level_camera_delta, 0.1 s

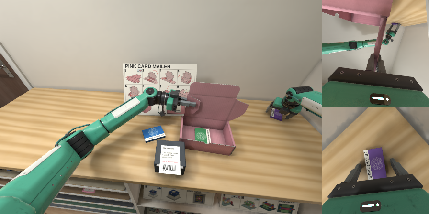R 698 540 579, 25 91 33, 80 0 -60, 90. L 153 387 490, 98 4 -21, 21 -4 98, 8. Base. Camera 555, 0 64 77, 100 0 0

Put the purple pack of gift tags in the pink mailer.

R499501501500500500460 L500506500500500502492 B500500500
